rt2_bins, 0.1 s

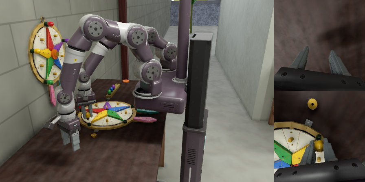R 402 165 78, 0 -1 -100, 72 69 -1, 25. L 318 434 93, 0 1 -100, 93 -36 0, 58. Base. Camera -211 1077 642, 32 -87 -37, -94 -33 -2

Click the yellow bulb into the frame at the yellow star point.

0 128 128 128 128 128 128 210 128 128 128 128 128 128 99 128 128 128
